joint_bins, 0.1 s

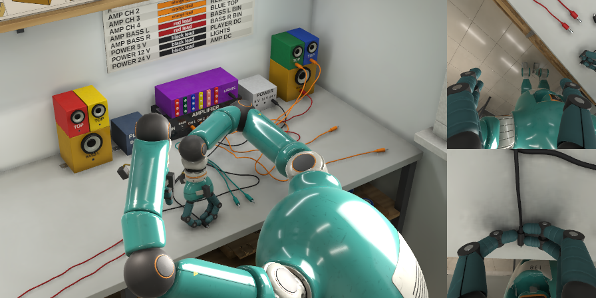R joints 105 71 -54 130 110 -95 -152, 365 -138 1, -15 9 -98, -54 -84 0, 7, tips 0 -14 130, 12 10 130, -12 10 131. L joints 157 74 -73 105 -46 113 -14, 372 167 258, 0 0 -100, 0 -100 0, 126, tips 0 75 145, 12 -74 147, -12 -74 147. Torso joints 323. Base. Camera -79 1242 1231, 22 -80 -56, -96 -28 2

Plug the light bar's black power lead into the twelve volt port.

128 128 128 128 128 128 128 8 128 131 126 128 128 127 128 125 127 128 128 128 128 128 128 128 255 128 128 128 128 128 128 128 128 128 128 128 128 128
